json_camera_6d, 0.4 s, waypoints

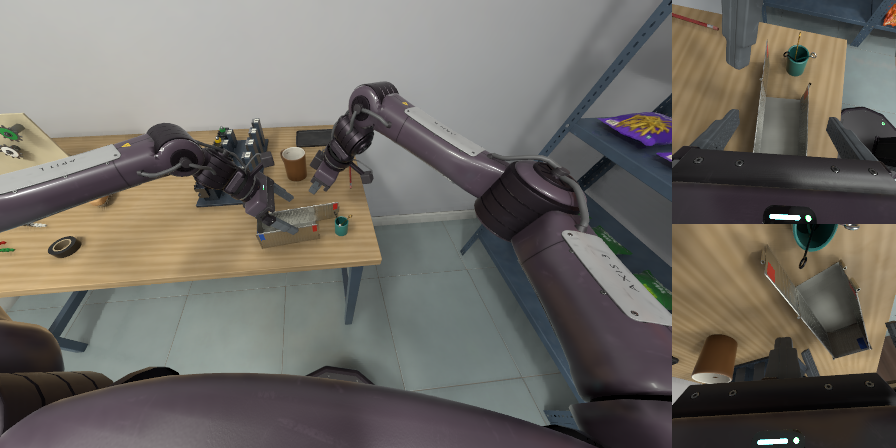R -62 -99 631, -48 43 77, -29 75 -60, 0. L -122 -30 599, 60 39 69, 21 76 -62, 110. Base. Head 7 51. Camera 542, 0 -63 -78
{"right": {"position": [-0.062, -0.099, 0.631], "rotation": [0.828, 0.510, 0.233, -0.290, 0.746, -0.600], "gripper": 0.000}, "left": {"position": [-0.122, -0.030, 0.599], "rotation": [0.767, -0.520, -0.374, 0.215, 0.759, -0.615], "gripper": 0.110}, "base": [0.000, 0.000, 0.000], "head": [0.118, 0.887]}

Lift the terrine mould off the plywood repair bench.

{"right": {"position": [-0.059, -0.077, 0.666], "rotation": [0.826, 0.518, 0.223, -0.304, 0.742, -0.598], "gripper": 0.000}, "left": {"position": [-0.117, -0.006, 0.632], "rotation": [0.773, -0.516, -0.369, 0.214, 0.760, -0.614], "gripper": 0.110}, "base": [0.000, 0.000, 0.000], "head": [0.118, 0.887]}
